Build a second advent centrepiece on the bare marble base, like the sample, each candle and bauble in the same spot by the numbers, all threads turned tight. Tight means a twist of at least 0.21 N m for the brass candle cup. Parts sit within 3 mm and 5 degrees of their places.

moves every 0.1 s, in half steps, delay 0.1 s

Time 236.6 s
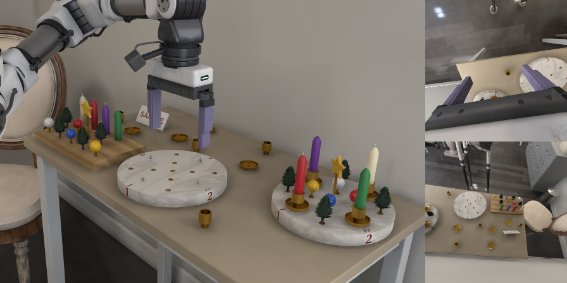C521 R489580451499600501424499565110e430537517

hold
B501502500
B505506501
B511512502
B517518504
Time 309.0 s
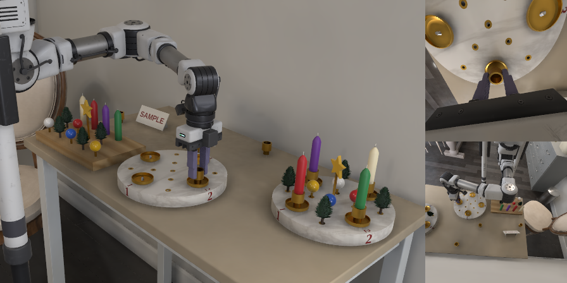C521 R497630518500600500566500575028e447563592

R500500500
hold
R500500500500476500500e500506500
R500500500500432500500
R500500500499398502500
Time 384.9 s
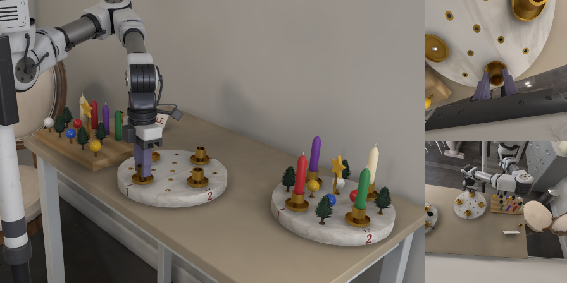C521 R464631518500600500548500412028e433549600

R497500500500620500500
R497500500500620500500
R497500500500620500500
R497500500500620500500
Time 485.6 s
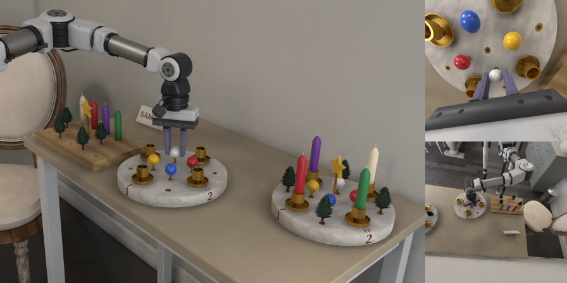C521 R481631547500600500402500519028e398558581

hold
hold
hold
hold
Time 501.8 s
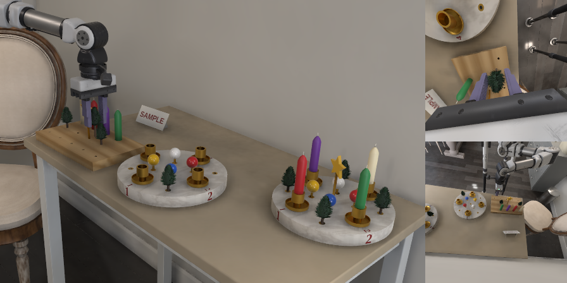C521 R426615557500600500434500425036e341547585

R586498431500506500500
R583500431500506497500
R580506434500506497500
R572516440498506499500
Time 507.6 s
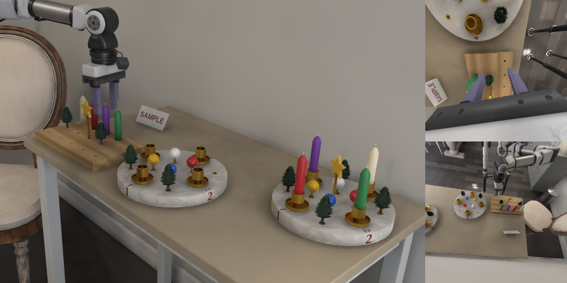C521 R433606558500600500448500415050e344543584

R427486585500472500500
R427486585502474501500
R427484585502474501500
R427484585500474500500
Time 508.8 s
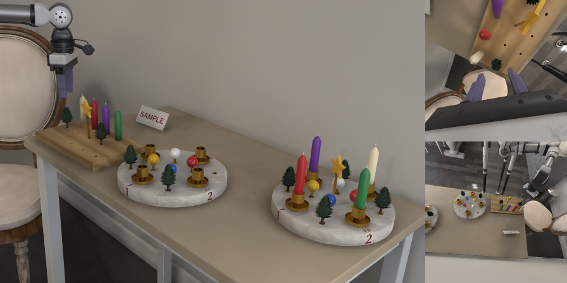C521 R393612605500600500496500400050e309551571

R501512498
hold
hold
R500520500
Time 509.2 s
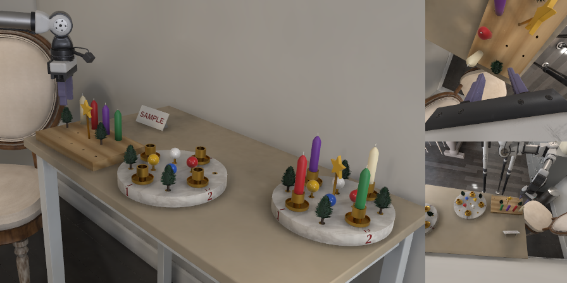C521 R393616605500600500499500400050e309553572

R498542499
R498556499
R500558500
R500552500
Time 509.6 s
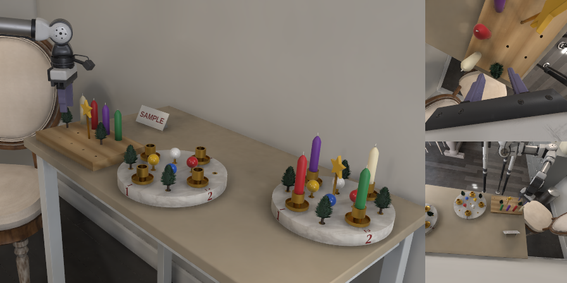C521 R393623605500600500499500400050e309556572

R500544500
R500526500
R500510500
hold
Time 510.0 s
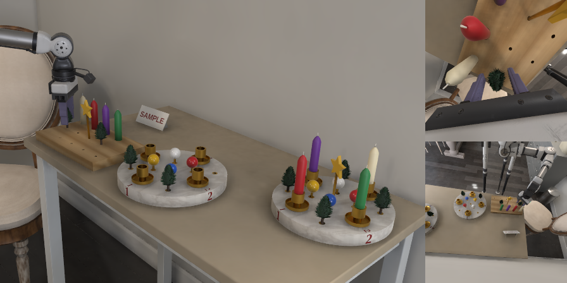C521 R393632605500600500499500400050e309560573

R500500500500500500460
R500500500500500500460
R500500500500500500460
hold
R500500500500500500463
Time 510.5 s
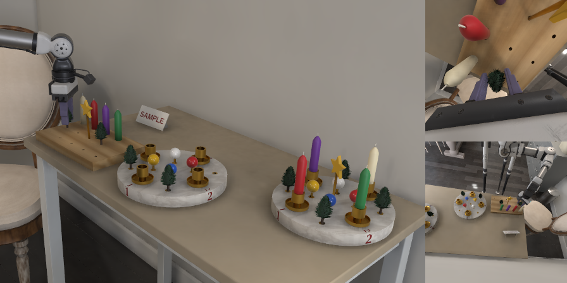C521 R393632605500600500499500400036e309560573

hold
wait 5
R500478500
R500456500
R500432500500494500500e499472494
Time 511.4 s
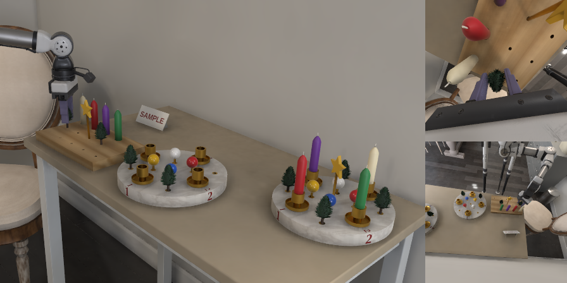C521 R393630605500600500499500400035e309560573

R502418501500488500500
R507402498500486500500
R515394491499484502500
R541402479499484502500
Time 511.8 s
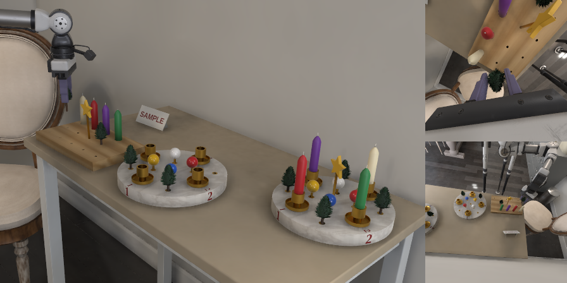C521 R394612605500600500506500400035e309552572

R568422468500482500500
R591456456500482500500
R602482449500480500500
R609498447498478499500e586486537
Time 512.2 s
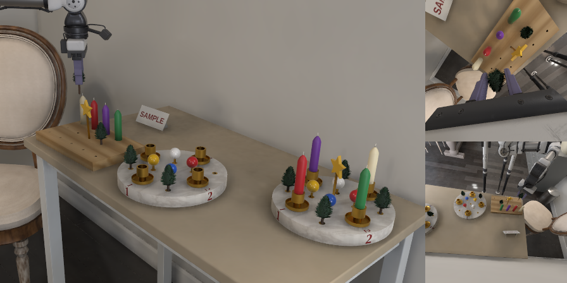C521 R408598598500600500519500402035e318542574

R607502448498478499500e589514542
R607504448498478499500e595518539
R607504448500478500500e601504529
R609502447500476500500
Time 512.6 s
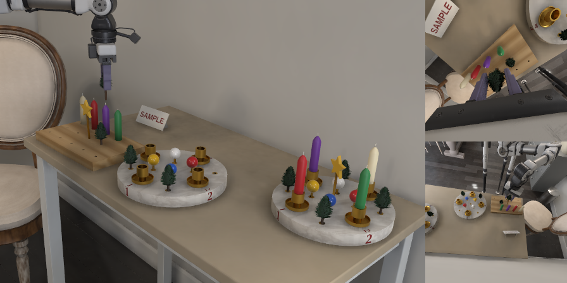C521 R430599587500600500535500406035e337542582

R607502446500476500500
R607502448500476497500
R606504450500478497500
R607504448500480497500e610524502
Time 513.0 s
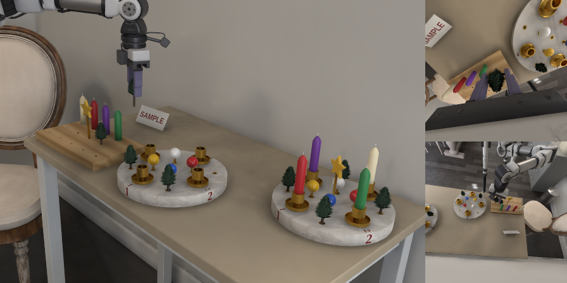C521 R452599577500600500550500414035e360540585

R606506447500480500500e613534498
R602524449500482500500
R592544454500484500500
R569572466501484498500
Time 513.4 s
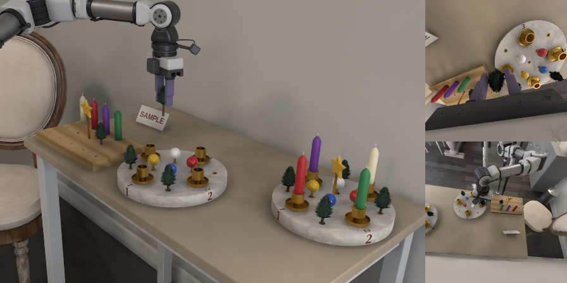C521 R473603566499600500561500421035e382544584

R544590482501484498500
R519586492500488497500
R505566497500492497500
R500536500
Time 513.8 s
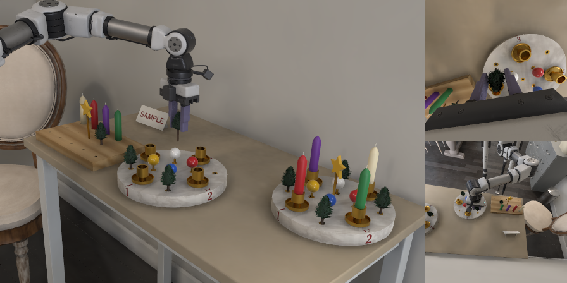C521 R482619562500600500569500428035e394551582

R499514502500498500500
hold
hold
R497512500
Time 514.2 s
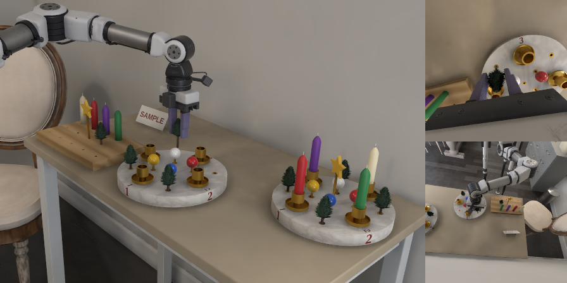C521 R481622562500600500570500429035e394554583

R496524499
R496528499
R498522499
R500518500
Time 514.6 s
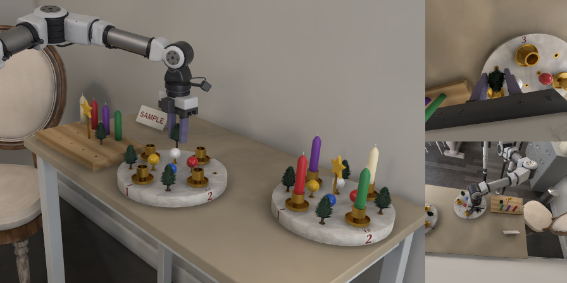C521 R481626562500600500570500429035e394555583

R500514500
hold
R500502500
hold
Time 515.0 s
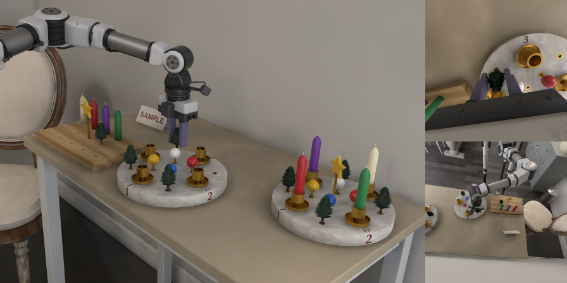C521 R481629562500600500570500429035e394557583

hold
R500508500
R500514500
R500520500
R499518502500500500514
hold
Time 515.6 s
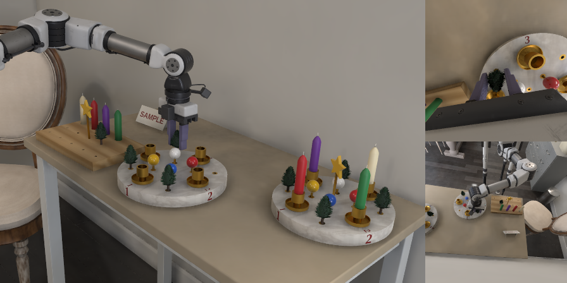C521 R481631562500600500570500428035e394558583

R500504500
hold
hold
hold
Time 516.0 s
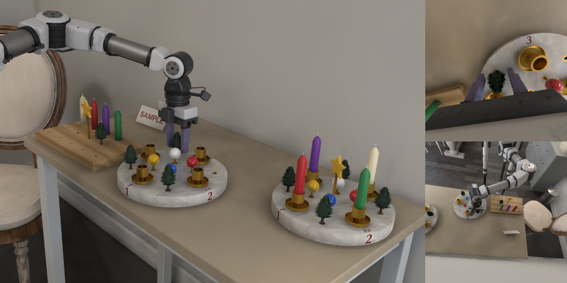C521 R481633562500600500570500428049e394559583

hold
hold
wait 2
R499480502
R500460500
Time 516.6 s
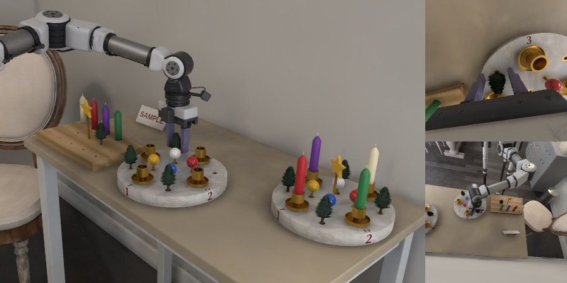C521 R481632562500600500570500429049e394558583

R500446500
R500444500500498500500
R496444502500492500500
R487444503500484500500
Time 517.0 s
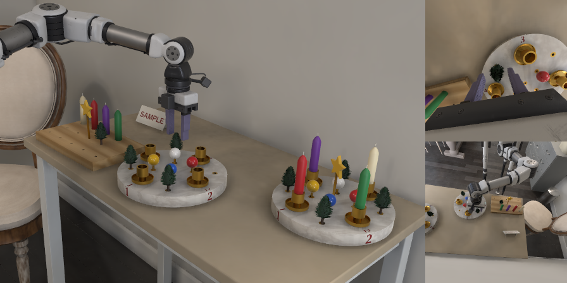C521 R481622562500600500571500429049e393554583

R457454508499470502500
R422468519499458502500
R399482525499450502500
R390488526500444500500
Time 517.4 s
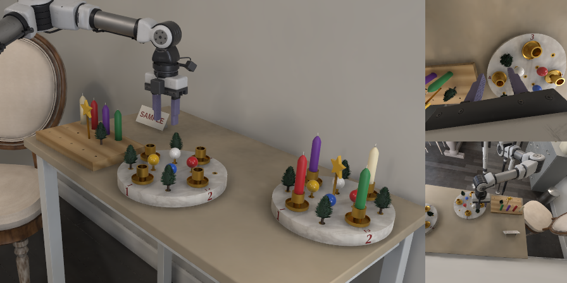C521 R470613565500600500585500448049e385547584

R389492525500438500500e388476507
R390492526499436502500
R390492526499438502500e388498498
R390492526499440502500e384514496
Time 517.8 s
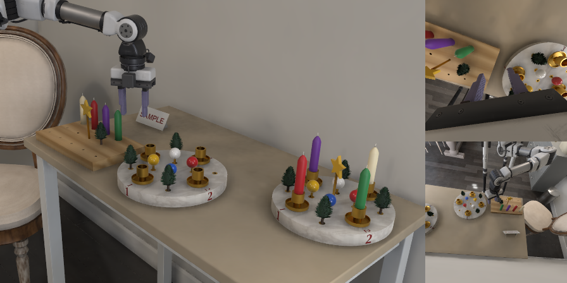C521 R450611569500600501598500483049e362542586

R392500525499444502500e388512488
R403508524499452502500
R435526516499464502500
R471538507499474502500
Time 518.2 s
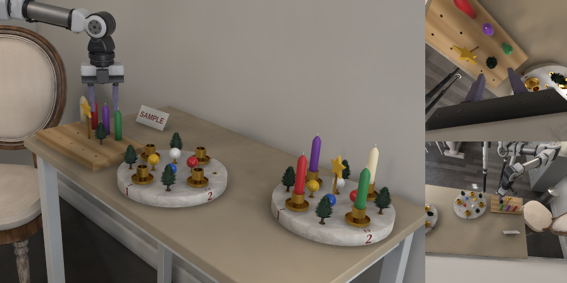C521 R427612575500600500597500525049e339543583

R493530502
R500512500500496500500
R500502500
hold
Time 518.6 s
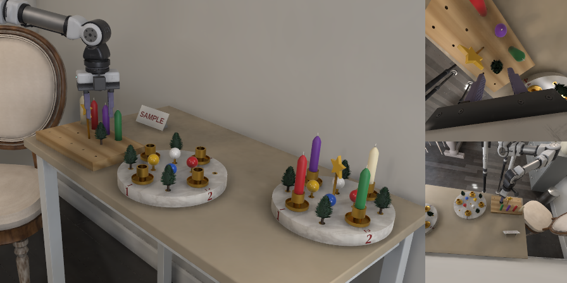C521 R425616575500600500594500533049e336544583

R500504500
R499520502
R500540503
R500554503
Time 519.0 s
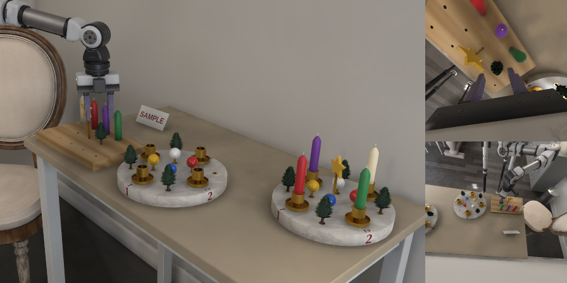C521 R425619576500600500594500533049e336545583

R502556501
R500552500
R500542500
R500526500
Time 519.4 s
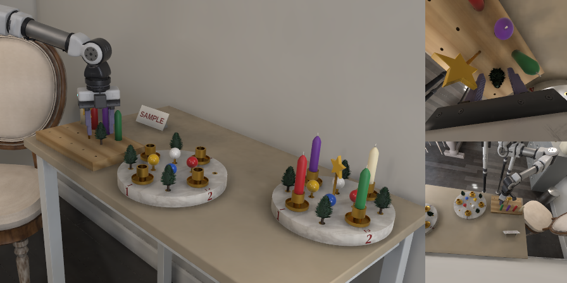C521 R425630576500600500594500533049e337550585

hold
hold
R500500500500500500460
R500500500500500500460
R500500500500500500460
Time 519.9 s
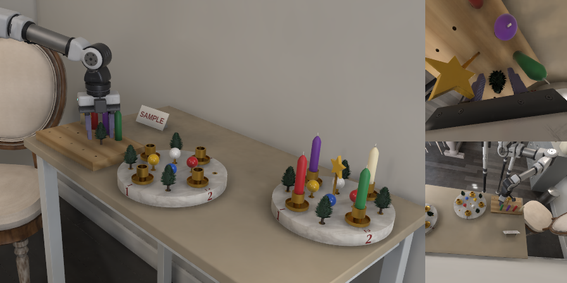C521 R425632576500600500594500533049e338551585

hold
R500500500500500500461
hold
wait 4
R500480500
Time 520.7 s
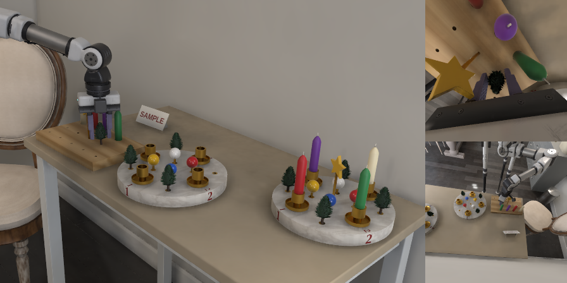C521 R425632576500600500594500533036e338552585

R500456500500502500500
R505436497500510500500
R515428491500518500500
R541430479500524500500
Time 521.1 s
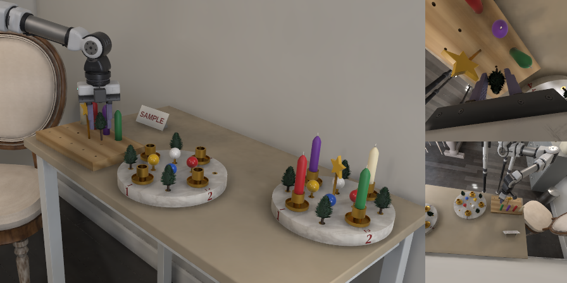C521 R426623575500600500596500529036e337548584

R569440466500528500500
R591462456500530500500e595494516
R600486450500532500500e609506515
R603498447500536500500e616512510
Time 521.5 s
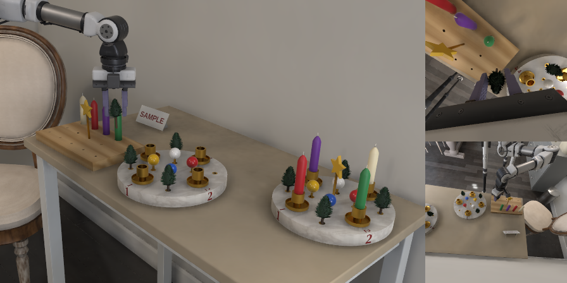C521 R440612568500600500600500509036e349543585

R606500447500538500500
R604500449501540498500
R604500449501542498500
R603500447500542497500
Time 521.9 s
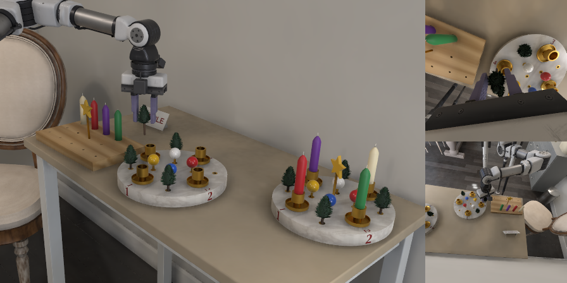C521 R461613558499600500598501482036e373545586

R604500449500540497500
R604500449501538498500
R604500449501538498500
R604500449501536498500
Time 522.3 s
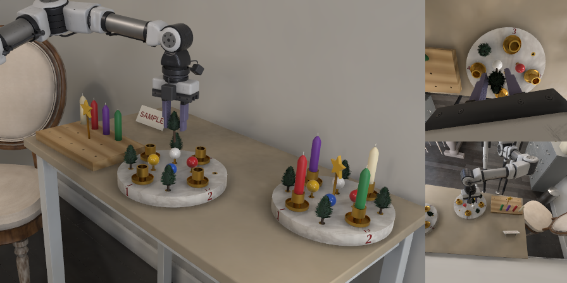C521 R483612547499600500589501455036e396548580

R603502450501532498500
R595516454501530498500
R583532459501528498500
R553548476500522497500
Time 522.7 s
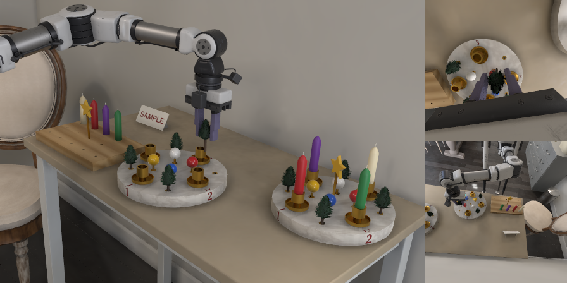C521 R503615537499600500576501435036e416552569

R523548491500514497500
R503534503500506500500
R500512503500502500500
hold
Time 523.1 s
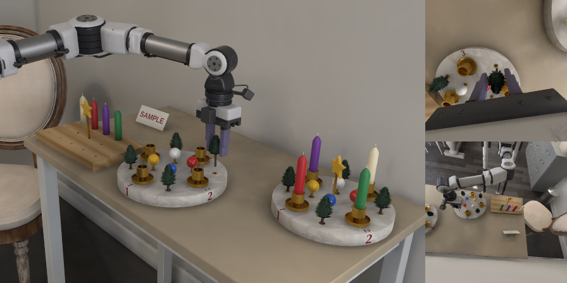C521 R508622534500600500570500429036e423557565

R500500500
R500502500
R499512502
R497522503
R498524506
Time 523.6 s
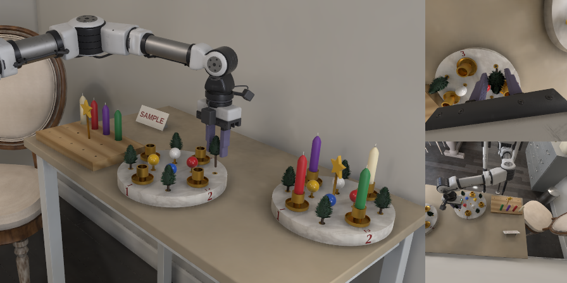C521 R508623534500600500570500429036e423558565

R499518504
R502514501
R500514500
R500510500
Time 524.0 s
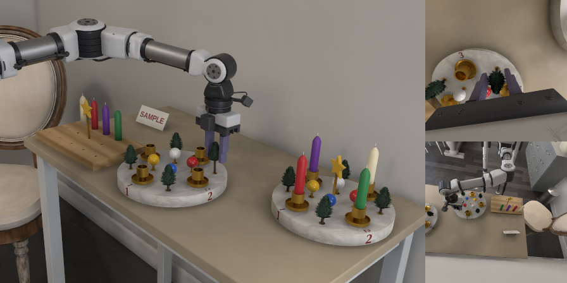C521 R507627535500600500570500429036e423560565

hold
hold
R500506500
R500514500
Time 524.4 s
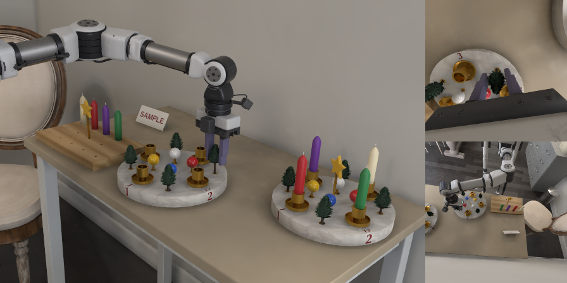C521 R508629535500600500570500429036e423561565

R500520500
R500518500500500500514
hold
R500504500
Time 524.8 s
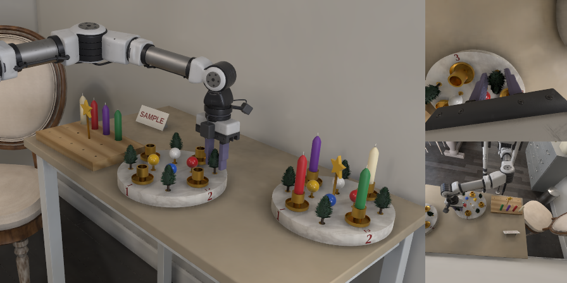C521 R508632535500600500570500429036e423562565

hold
R500500500
hold
hold
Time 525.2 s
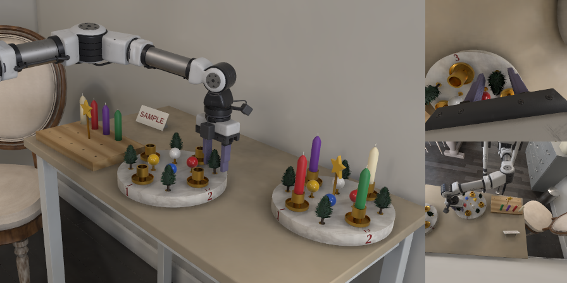C521 R508632535500600500570500429050e423562565

hold
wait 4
R500482500
R500462500
R500448500
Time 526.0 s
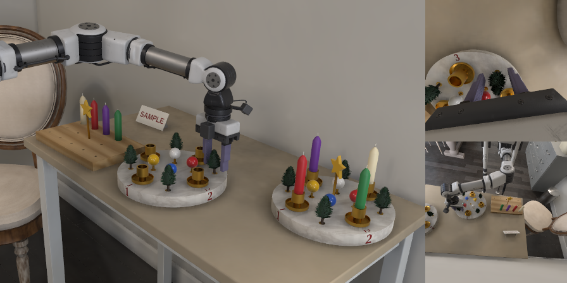C521 R507632535500600500570500429050e423562565

R498446499500500500484
R499444502
R491444505
R468452523
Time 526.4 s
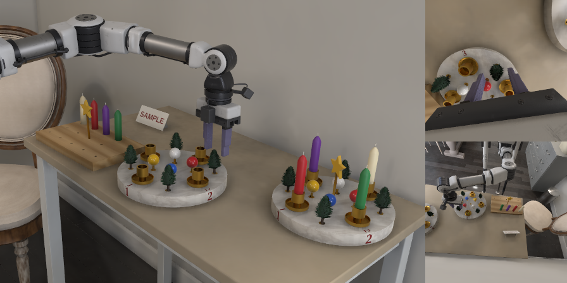C521 R507620535500600500570500429050e422556565

R440462541
R420472556e423488556
R414480561e413488555
R412486563e410488550
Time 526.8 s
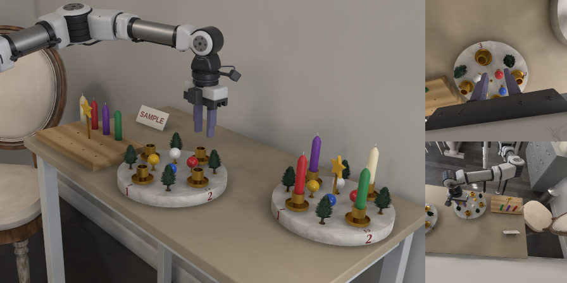C521 R497612542500600500570500429034e411551573

R411486564e403486545
R409484563e403490539
R409486563
R409486563
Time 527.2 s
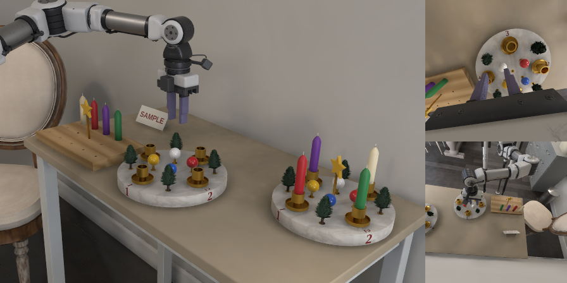C521 R479609555501600500570500429034e392549582

R411486564
R411484564
R411484564
R408486564
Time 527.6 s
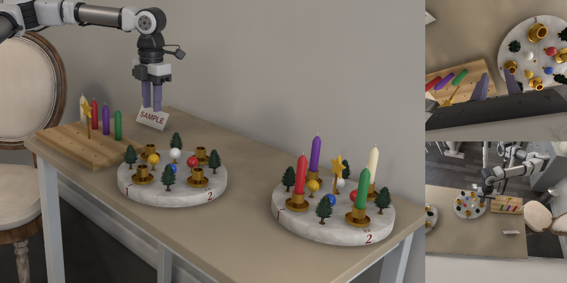C521 R460605568501600500570499429034e371547587

R409486563
R414492561
R423502556
R450522536
